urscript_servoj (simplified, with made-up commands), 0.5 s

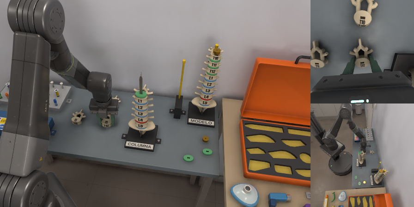R joints -38 49 98 0 33 -10, 453 222 17, 0 0 -100, 74 -67 0, 43. Torso joints 413. Base. Camera 110 -445 903, 47 50 -72, 75 -66 3
servoj([-0.6594, 0.8592, 1.7124, -0.0025, 0.5711, -0.1712])
rq_move(156)
set_torso([0.413])
set_base([0.000, 0.000, 0.0000])

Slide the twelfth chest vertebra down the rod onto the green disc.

servoj([-0.6235, 0.6545, 1.6851, -0.0068, 0.8041, -0.1926])
rq_move(165)
